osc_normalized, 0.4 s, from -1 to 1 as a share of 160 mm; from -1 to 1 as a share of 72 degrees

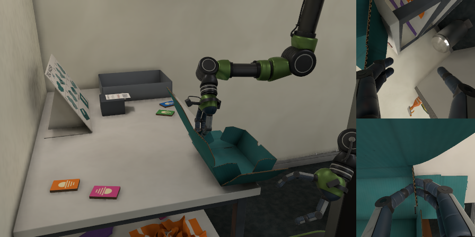R 498 -216 870, 17 0 -98, 1 -100 0, 0, tips 0 -8 144, 12 5 146, -12 6 146. L 377 171 818, 89 -16 -43, -22 67 -71, 90, tips 0 54 146, 12 -53 147, -12 -53 147. Base. Camera 890 810 1375, -26 -89 -38, -96 28 0

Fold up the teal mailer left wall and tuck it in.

[0.000, 0.000, 0.000, 0.000, 0.000, 0.000, 1.00, 0.000, 0.000, 0.000, 0.000, 0.000, 0.000, 0.000, 0.000, 0.000, 0.019, -0.178, 0.147, -0.149, 0.039, 0.090, -0.44, 0.000, 0.000, 0.000, 0.000, 0.000, 0.000, 0.000, 0.000, 0.000, 0.000, 0.000, 0.000]
